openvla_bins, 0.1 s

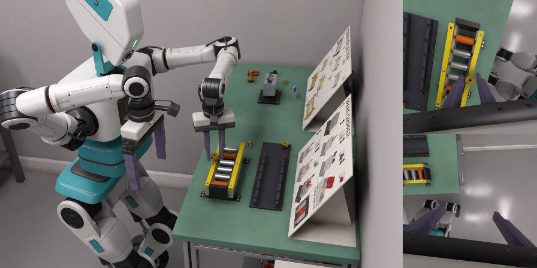R -136 92 1305, 5 82 57, -40 54 -74, 128. L 45 72 1682, 4 82 57, -99 13 -11, 32. Base. Camera 1956, -5 -82 -57

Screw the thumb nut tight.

128 128 128 128 128 128 255 128 128 128 127 111 116 65 128 128 128
